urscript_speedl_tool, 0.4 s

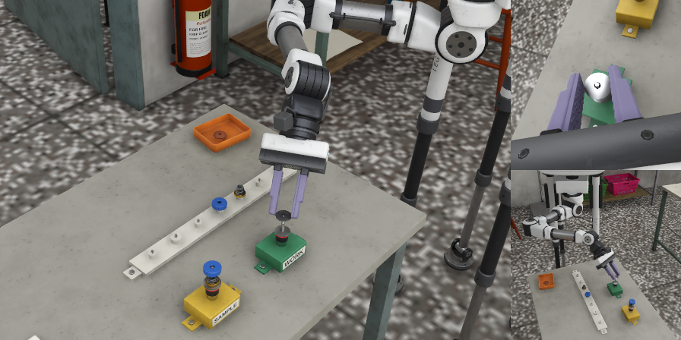R 79 804 909, -16 69 -71, -98 0 22, 26. Base. Camera 909, 2 62 78, 100 -4 0

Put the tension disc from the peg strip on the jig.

speedl(in_tool([-0.026, 0.001, 0.025, 0.00, 0.00, 0.00]), a=5)
rq_move(211)
set_base([0.000, 0.000, 0.000])
